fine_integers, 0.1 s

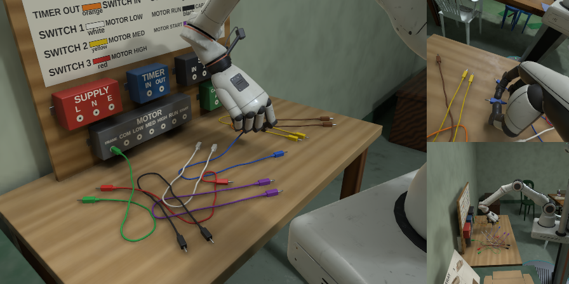R 646 -53 58, 26 -24 -93, -95 -25 -20, 0, tips 25 52 154, 31 79 157, 9 64 89, -15 61 79, -31 60 72. Base. Camera -104 423 497, 79 -37 -48, -44 -90 -4
64619,-5256,5794,23992,-18981,5618,0,2540,5190,15374,3073,7866,15652,916,6447,8919,-1456,6121,7881,-3132,5980,7157,0,0,0

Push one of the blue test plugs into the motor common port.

65137,-4077,6622,25828,-18527,5978,0,2823,7072,14375,3040,5985,14452,920,6395,8902,-1410,6095,7858,-3067,5970,7163,8,-10,0
